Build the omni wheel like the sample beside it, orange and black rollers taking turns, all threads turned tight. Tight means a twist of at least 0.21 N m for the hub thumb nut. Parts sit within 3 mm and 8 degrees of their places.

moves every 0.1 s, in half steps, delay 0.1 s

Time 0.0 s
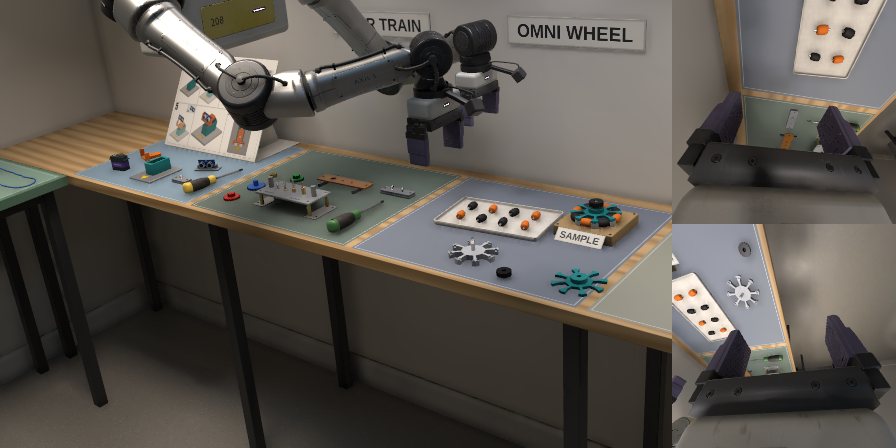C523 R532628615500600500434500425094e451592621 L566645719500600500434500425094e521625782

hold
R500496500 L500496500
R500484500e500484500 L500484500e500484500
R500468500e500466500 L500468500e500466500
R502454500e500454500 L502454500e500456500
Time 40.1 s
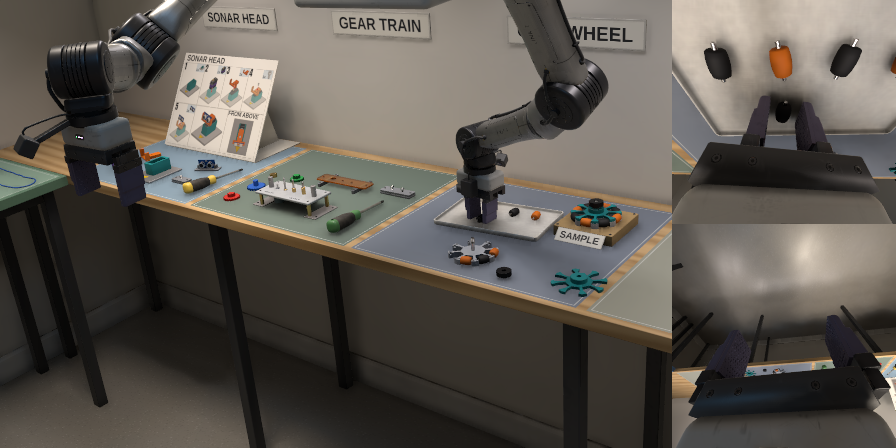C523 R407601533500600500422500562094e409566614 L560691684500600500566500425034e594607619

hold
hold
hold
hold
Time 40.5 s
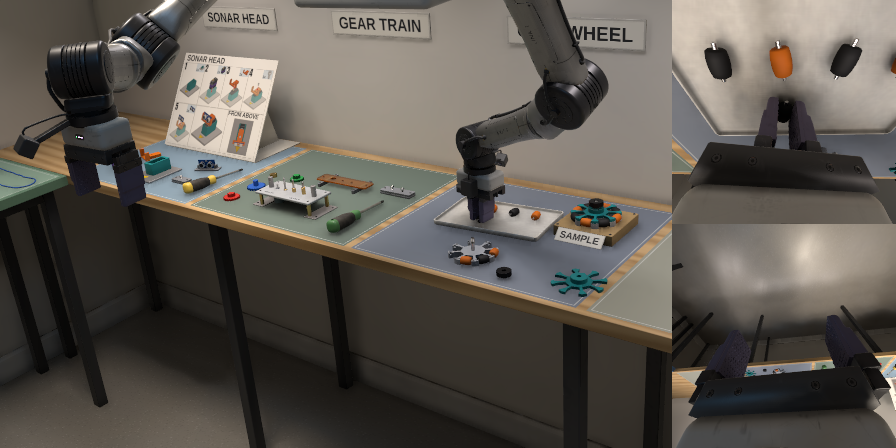C523 R407601533500600500422500562094e409566614 L560691684500600500566500425017e594607619

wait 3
L500492500
L500480500500498500500
L500470498499488502500
L499468494498480507500
L498470486498472509500
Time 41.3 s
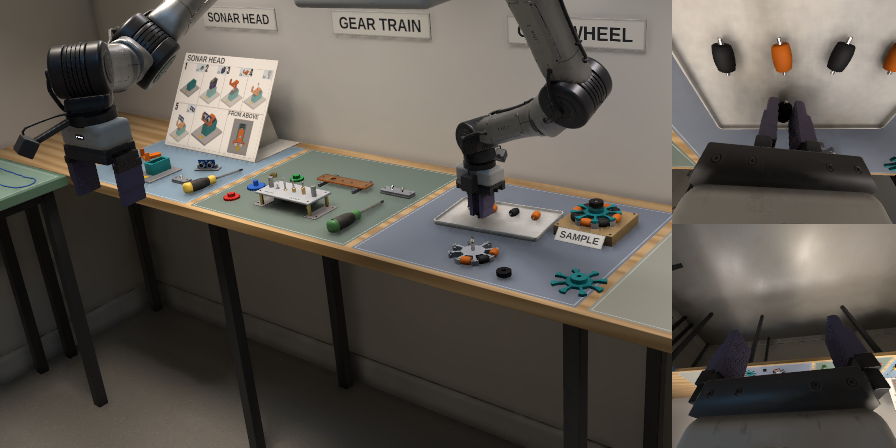C523 R407601533500600500422500562094e409566614 L560687683499600500570501429017e597605619

L500472477499468511500
L498478469497466511500
L500482467499466513500
L500488467499466513500
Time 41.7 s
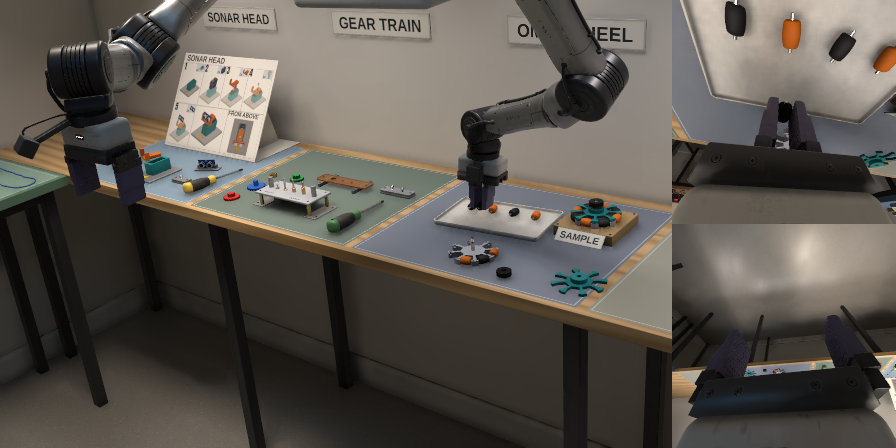C523 R407601533500600500422500562094e409566614 L560682679492600497583505445017e603603617

L501490465499466513500
L499492465501466512500
L501494463503466512500
L498496461503468514500
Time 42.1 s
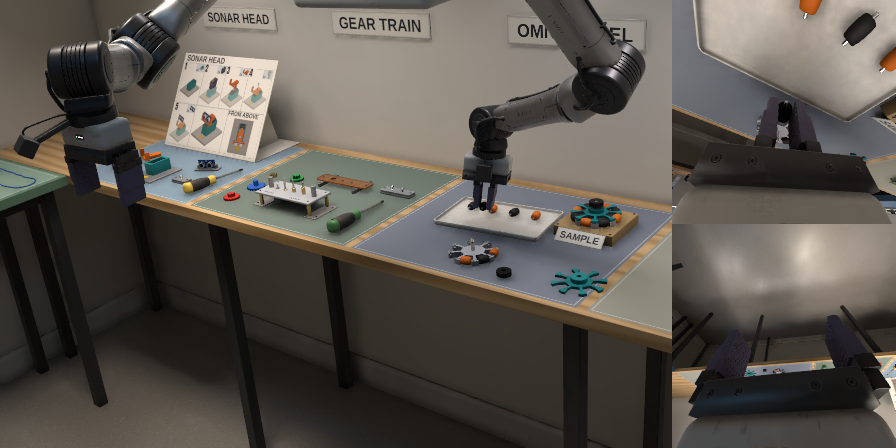C523 R407601533500600500422500562094e409566614 L560679672484599495594513467017e609599613

L499496463503468514500
L499498463503466514500
L501498463503466514500
L501498463503468514500e515488480
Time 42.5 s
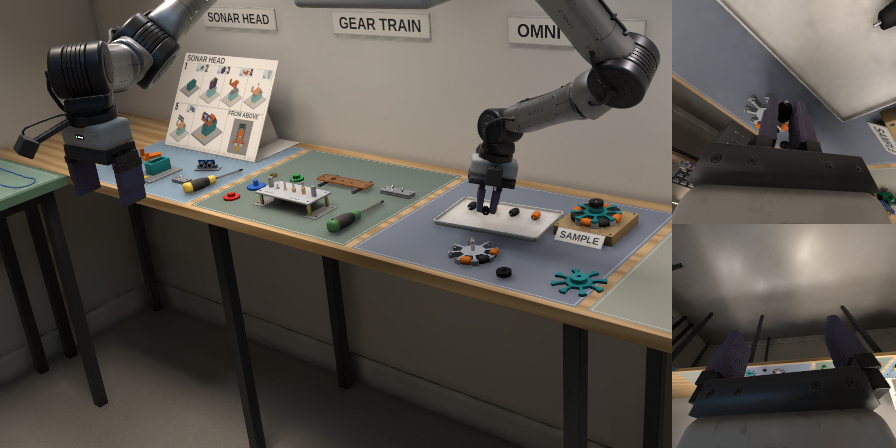C523 R407601533500600500422500562094e409566614 L560679663475597492597524495017e615595608

L501500463505468513500
L498502461505468513500
L499500463507470513500
L501502465505476511500
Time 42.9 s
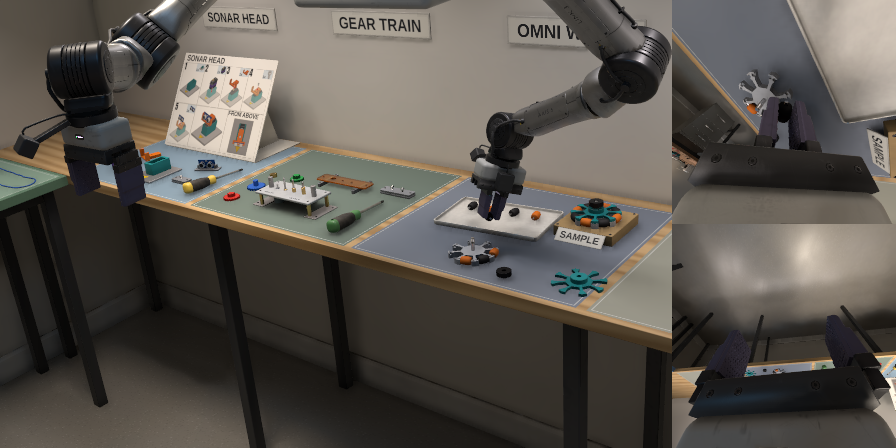C523 R407601533500600500422500562094e409566614 L560679655469595489593532516017e617593605

L499506465504482509500
L500514477501490506500
L501518487500496502500
L500512498
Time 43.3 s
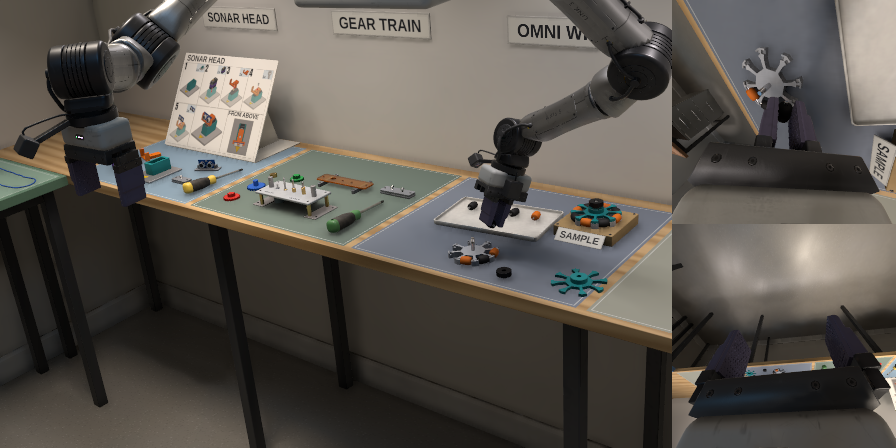C523 R407601533500600500422500562094e409566614 L560680649465593488588537530017e619591602

hold
hold
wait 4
L500508500
L500518500
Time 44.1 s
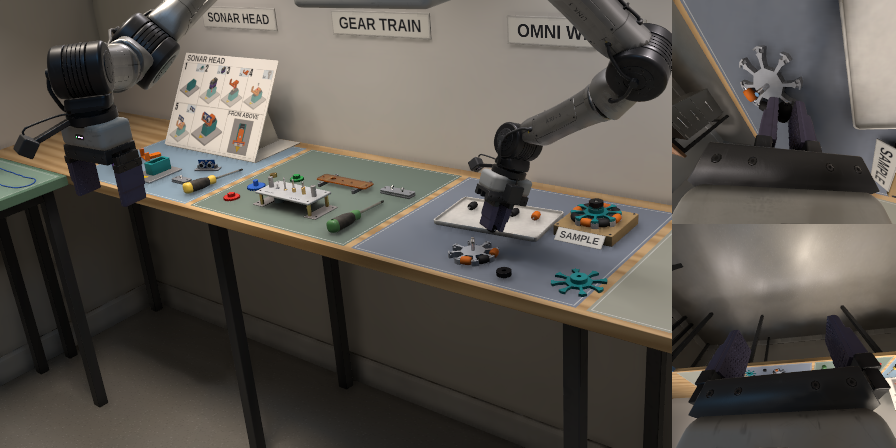C523 R407601533500600500422500562094e409566614 L560681648465593488588537530017e619592602

L500532500
L500540500
L500534502
L500524502
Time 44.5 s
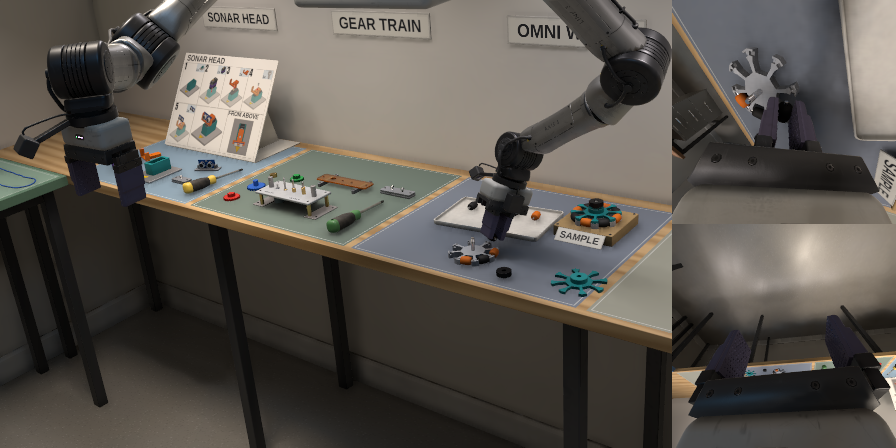C523 R407601533500600500422500562094e409566614 L560688648464593488588538530017e616594604

L500518500
L500512498
L500506500
hold
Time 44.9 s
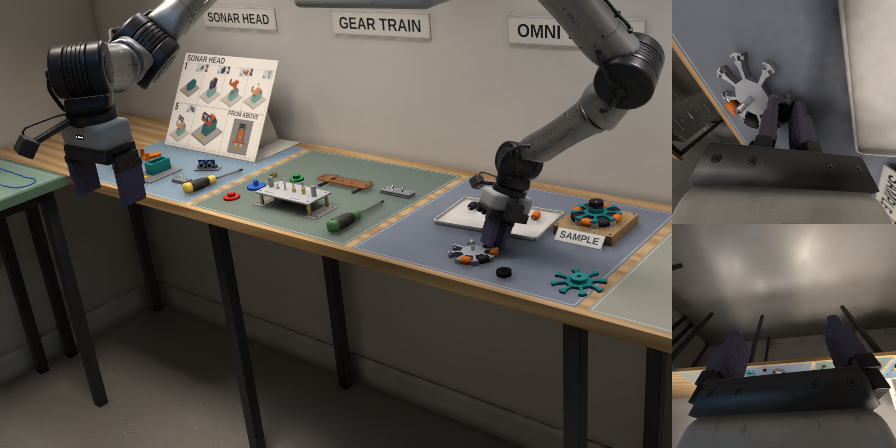C523 R407601533500600500422500562094e409566614 L560691648464593488588538530017e614595605

hold
hold
L500500500500500500510
L500500500500500500507
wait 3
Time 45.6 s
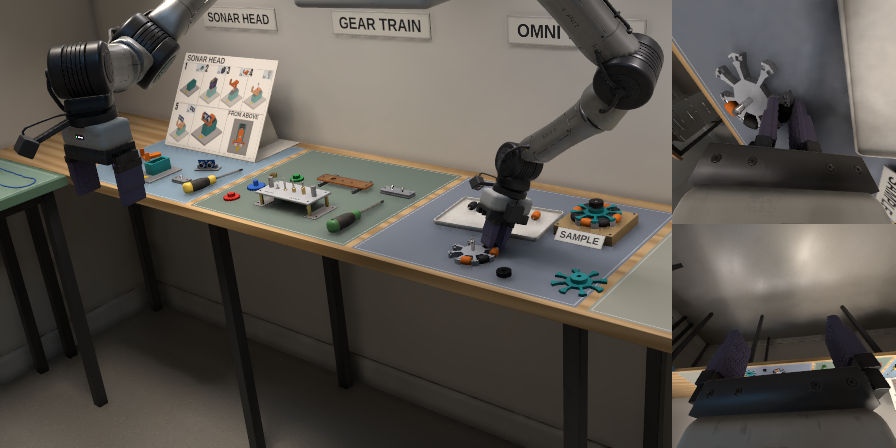C523 R407601533500600500422500562094e409566614 L560692648465593488588537530017e614596605

hold
L500494500
L500484500
L505470503500504498510
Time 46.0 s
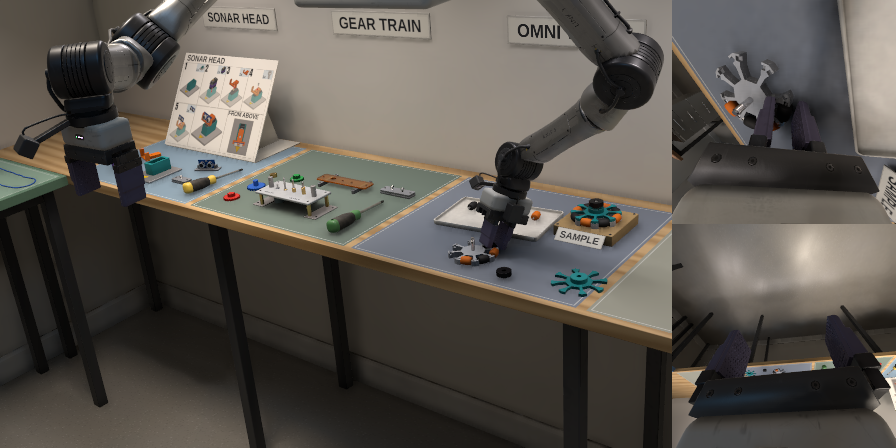C523 R407601533500600500422500562094e409566614 L560692648465593488588537530024e614595605

L511458510499510494500
L520456520498518490500
L528462530495526487500e511490493
L535472539494532483500
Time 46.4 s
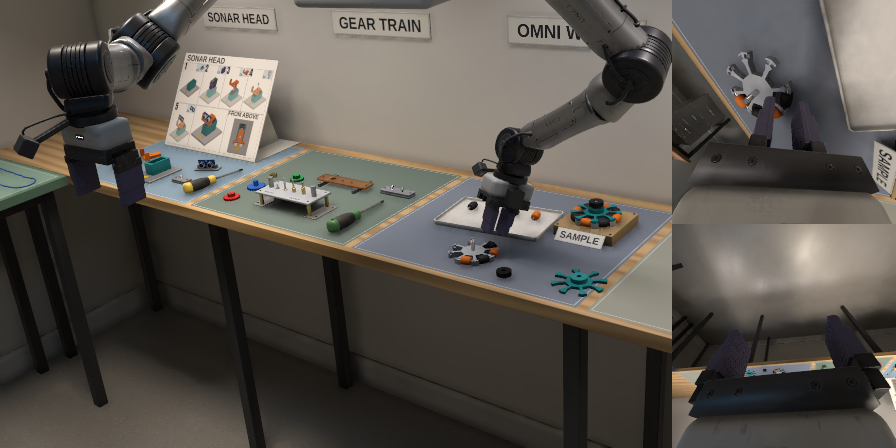C523 R407601533500600500422500562094e409566614 L563683651468594490592533521033e618592603

L538482542496534483500
L540488543496534483500
L542492543496534483500
L543494545497534482500
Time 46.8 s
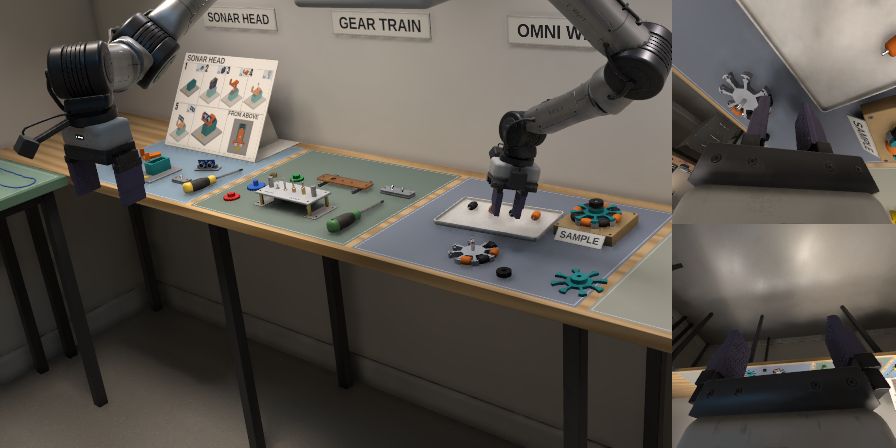C523 R407601533500600500422500562094e409566614 L571679660478597492598521496034e619592605

L541496545500534484500
L543498545502536483500
L542500543502536483500
L542500543502534485500
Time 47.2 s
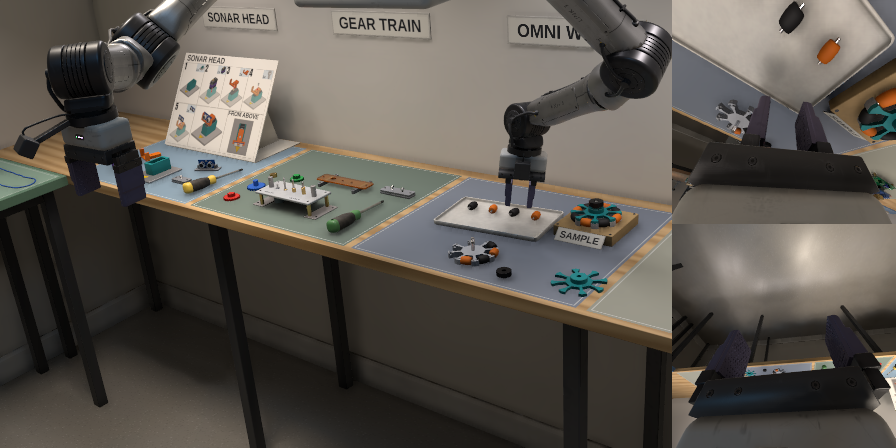C523 R407601533500600500422500562094e409566614 L580678670489599497595509470034e618592609

L541502545502534485500
L537506538503530487500
L525510526502520491500
L514510513501512496500
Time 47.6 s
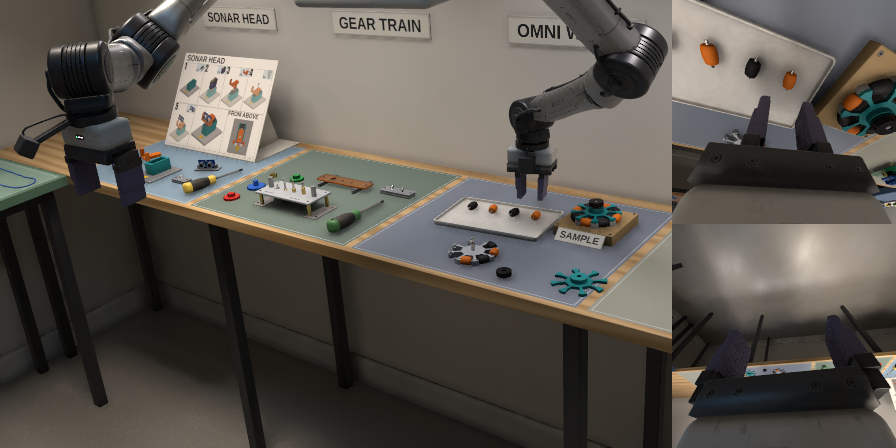C523 R407601533500600500422500562094e409566614 L588679678498600499587501451034e617593612

L505506505
hold
hold
hold
hold
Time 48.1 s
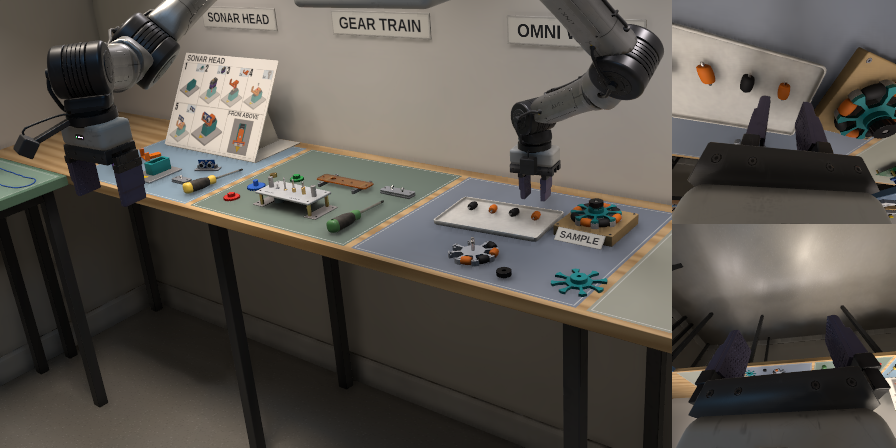C523 R407601533500600500422500562094e409566614 L589680679500600500584500446034e616594613

L500510500
L500524500
L498540500
L500550500500498500500
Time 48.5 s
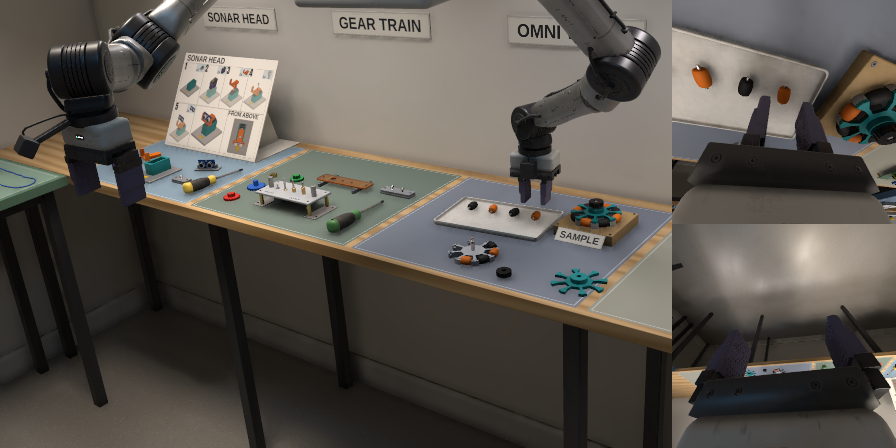C523 R407601533500600500422500562094e409566614 L590684679500600500584500446034e615595614

L500542500e477518508
L500526500
L500512500
hold
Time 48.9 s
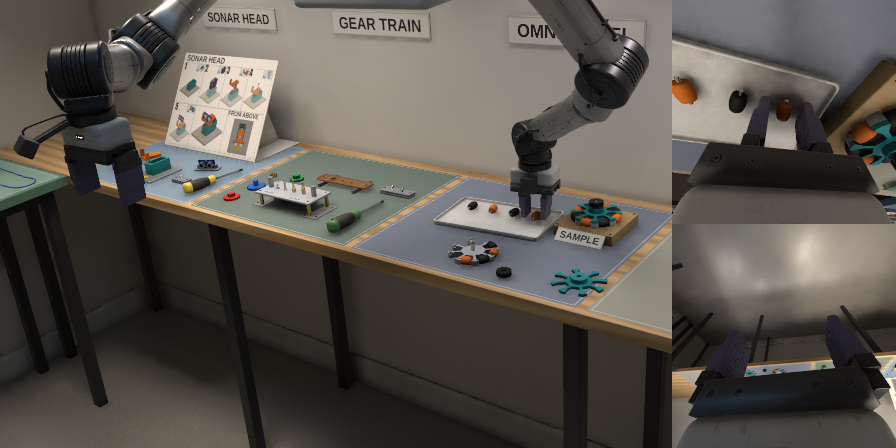C523 R407601533500600500422500562094e409566614 L590691679500600500585500447034e610598616

hold
L500500500500500500478
hold
hold
hold
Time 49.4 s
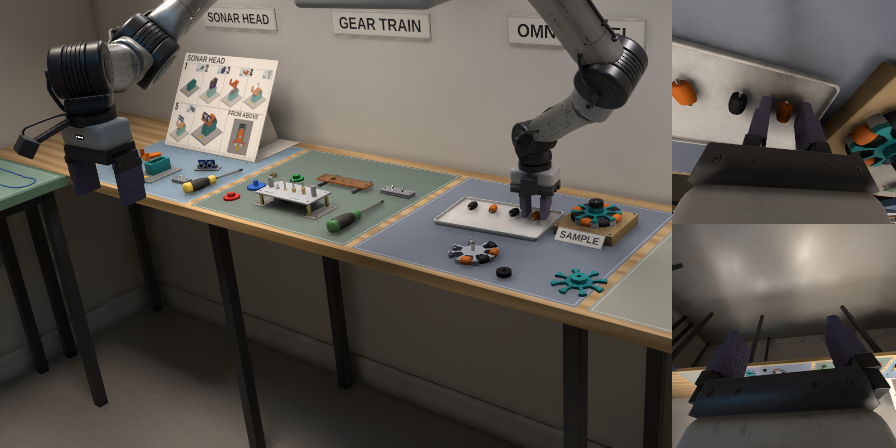C523 R407601533500600500422500562094e409566614 L589691680500600500585500447027e610598616

hold
hold
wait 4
L500490500
L500480498500496500500
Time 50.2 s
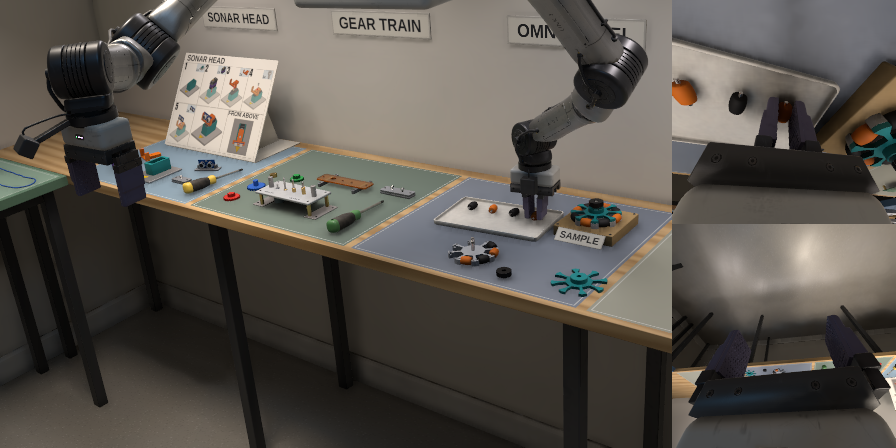C523 R407601533500600500422500562094e409566614 L589691680500600500585500447017e610598616

L500472498498486500500
L497470497495476503500
L490472494493470504500
L485474489493466504500
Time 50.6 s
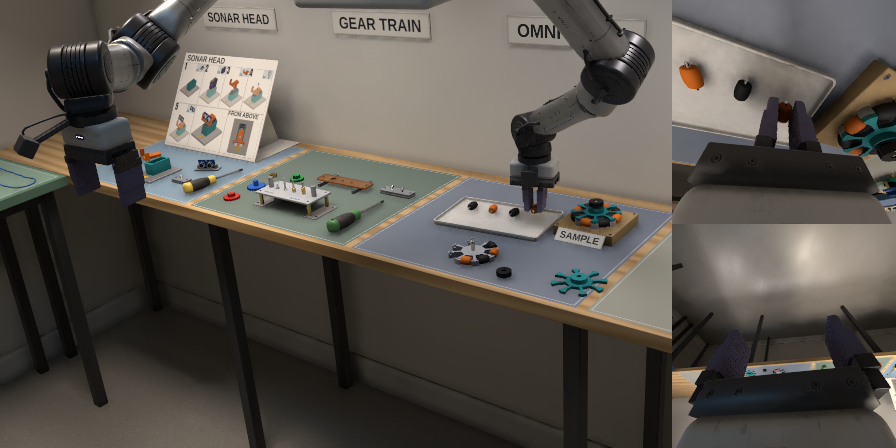C523 R407601533500600500422500562094e409566614 L589685679499600498591500458017e614595616

L478478485493464506500
L477482483493464506500
L477486481494464508500
L475488482494464508500
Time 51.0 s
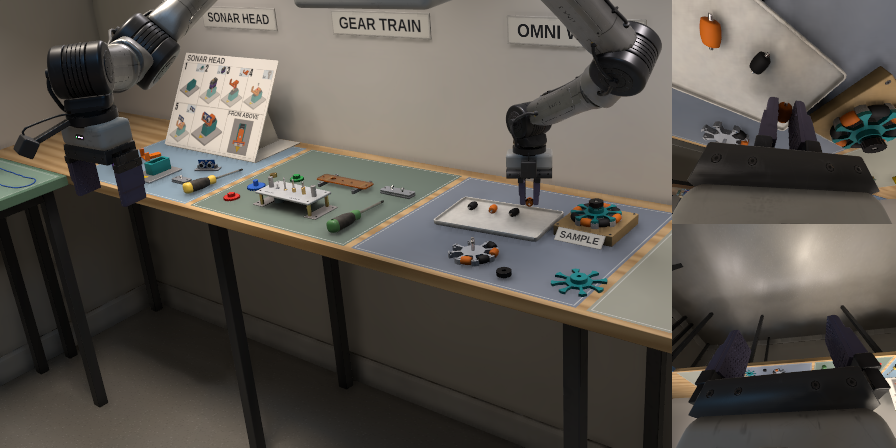C523 R407601533500600500422500562094e409566614 L584681676496600492599502483017e617592617

L474492480494464508500
L470494481494464508500
L470494481496464507500
L472494480496464509500
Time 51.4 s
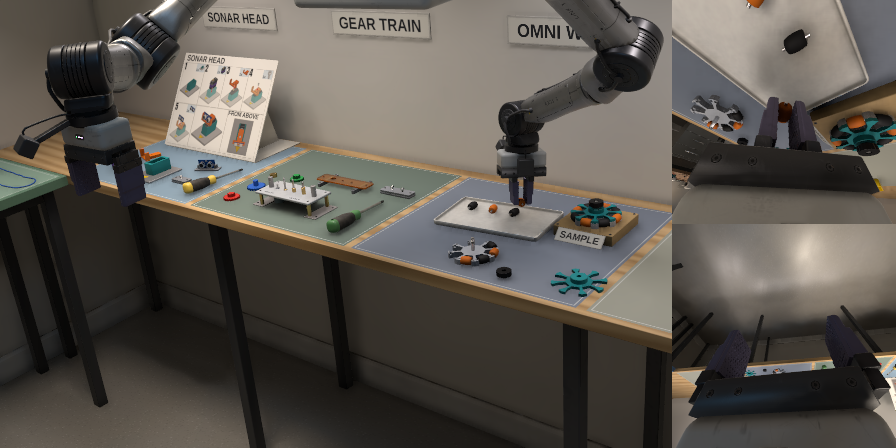C523 R407601533500600500422500562094e409566614 L579679672494599486599508509017e618591618

L472498480494464510500
L472498480494466510500e495502505
L470498481495466512500
L472498478497464511500
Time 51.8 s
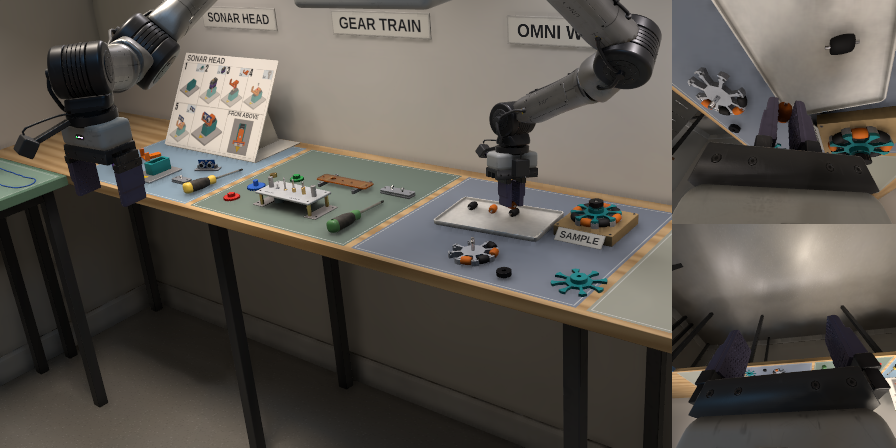C523 R407601533500600500422500562094e409566614 L572678667491598481593515534017e618591620

L475498482497464511500
L473500482497466511500
L470500481497466513500
L470500479497466513500
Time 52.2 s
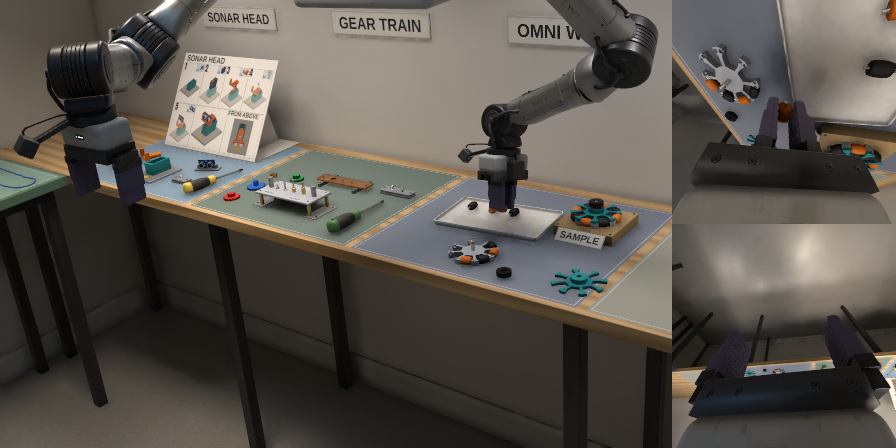C523 R407601533500600500422500562094e409566614 L568678664489597476581523554017e617591621

L472498478497466513500
L472500480497466513500
L472500480498466515500
L473502482498466515500
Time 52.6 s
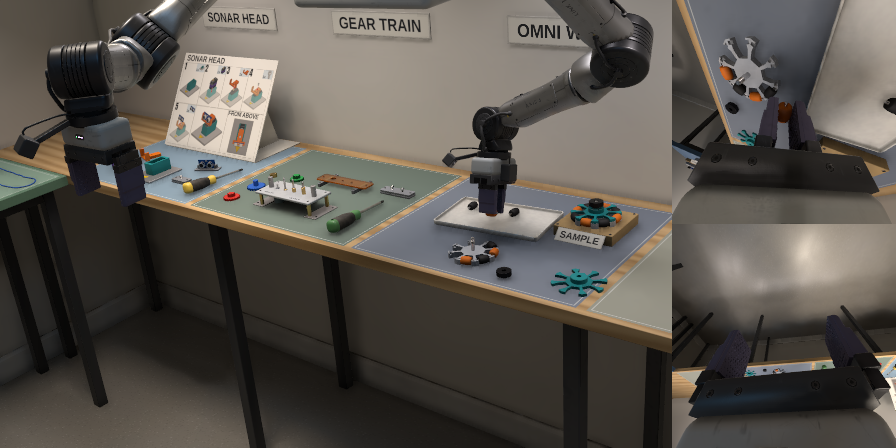C523 R407601533500600500422500562094e409566614 L561678659486595471562531572017e617591623

L475504482497472513500
L475508484498480509500
L482514488499488504500
L490518494
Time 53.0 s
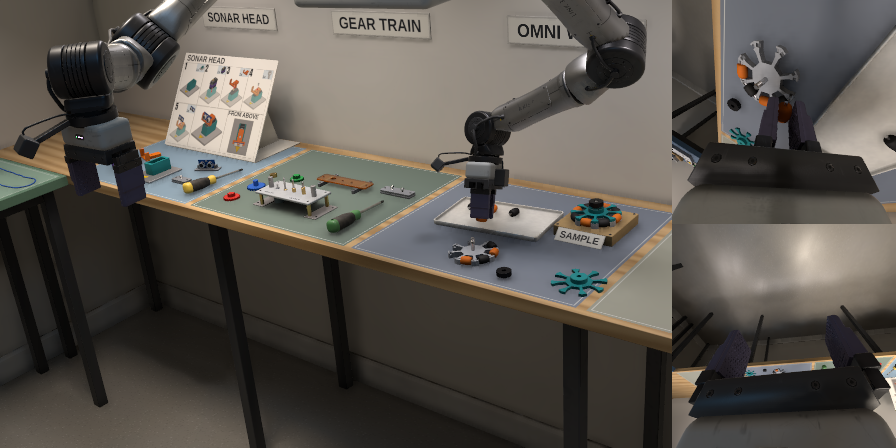C523 R407601533500600500422500562094e409566614 L555680655484593466542537583017e614592626

hold
hold
hold
hold
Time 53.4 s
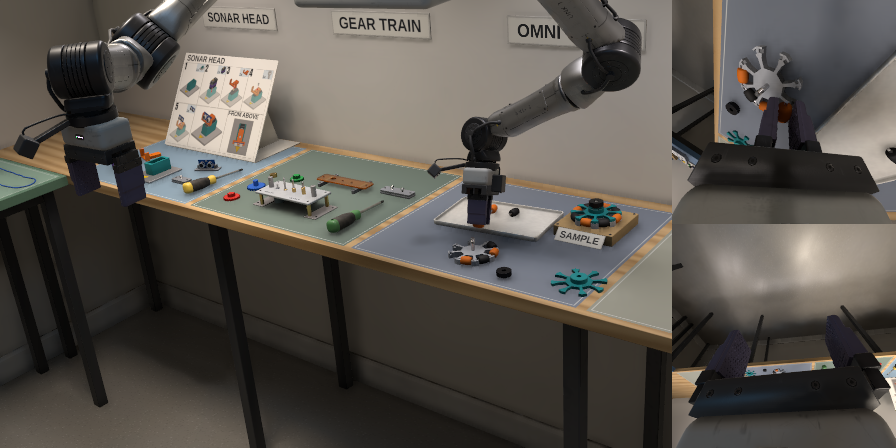C523 R407601533500600500422500562094e409566614 L554681655484593466541538583017e613593626

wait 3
L500510500
L500520500e488510495
L498532500
L500538500
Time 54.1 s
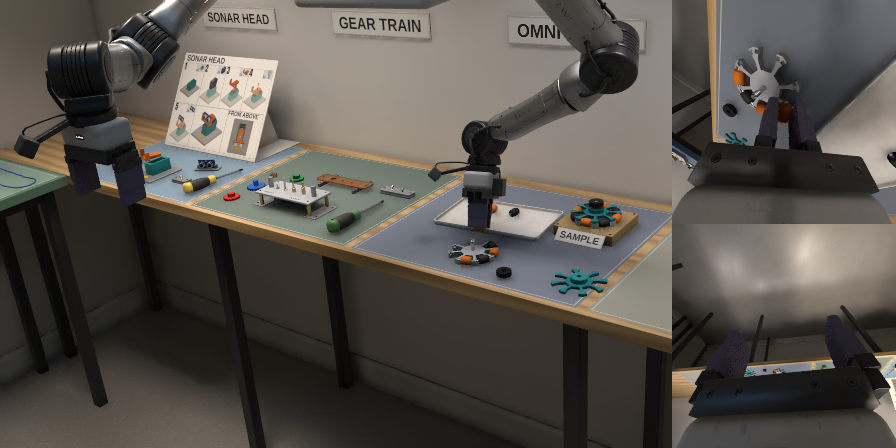C523 R407601533500600500422500562094e409566614 L555684654484593466541538583017e612594626

L500534502
L500526500
L500518500
L500512500
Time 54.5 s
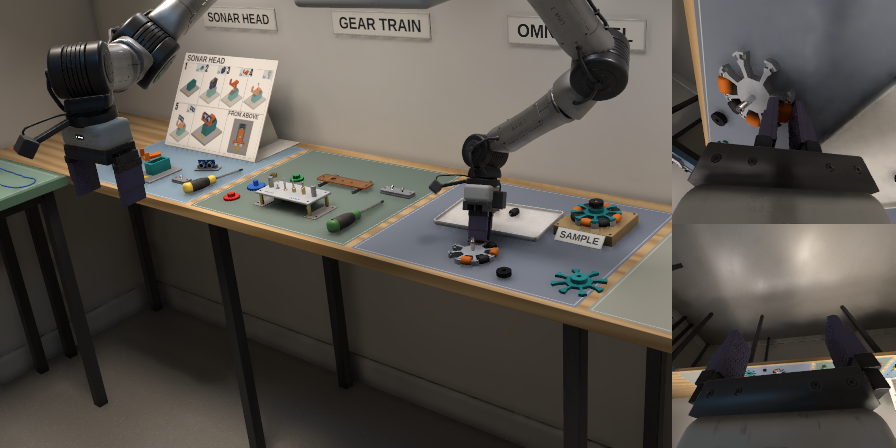C523 R407601533500600500422500562094e409566614 L554691655484593466541538583017e608597626

hold
hold
hold
hold
